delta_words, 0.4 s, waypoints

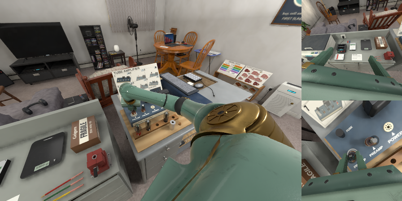R -121 490 491, -2 95 33, 100 0 4, 26. L -503 47 -218, -51 55 66, 86 32 40, 110. Base. Head -50 40. Camera 606, 0 64 77, 100 0 0

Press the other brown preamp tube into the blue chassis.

R down 6 tipaway 0 close 25 L right 0 B500500500
